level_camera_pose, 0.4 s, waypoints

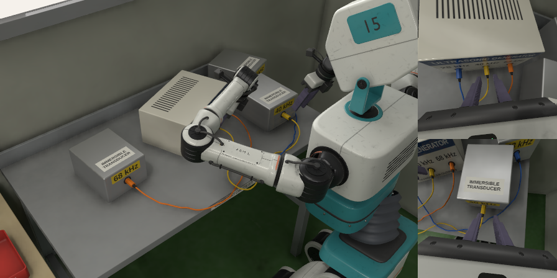R 333 961 1335, -34 92 20, 75 14 64, 34. L 44 967 1257, -27 89 36, 46 -21 86, 34. Base. Camera 1919, 0 64 77, 100 0 0
R583740584466592520575514564034 L511742564473589536546479586034 B500500500

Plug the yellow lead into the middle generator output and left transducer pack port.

R600730589466592520575514564080 L522730555474590535546480587064
